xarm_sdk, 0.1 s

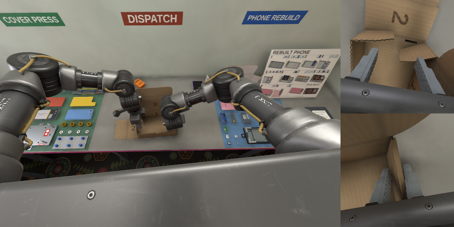R 473 -66 36, 50 -10 -86, -1 -99 12, 22. L 457 130 78, 1 0 -100, 100 -2 1, 63. Base. Head -6 60. Camera 115 -5 732, 50 -5 -87, -10 -100 0
right.set_servo_cartesian([473.4, -66.2, 36.1, 172.3, -29.6, 3.5])
right.set_gripper_position(173)
left.set_servo_cartesian([457.2, 129.8, 78.2, 179.2, 0.0, 88.9])
left.set_gripper_position(486)
base.move(0.0, 0.0, 0.0)
head.move(-5.6, 60.1)

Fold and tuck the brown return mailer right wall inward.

right.set_servo_cartesian([474.9, -72.1, 35.9, 170.6, -29.6, 4.0])
right.set_gripper_position(99)
left.set_servo_cartesian([457.1, 128.8, 74.2, 180.0, 0.0, 88.9])
left.set_gripper_position(487)
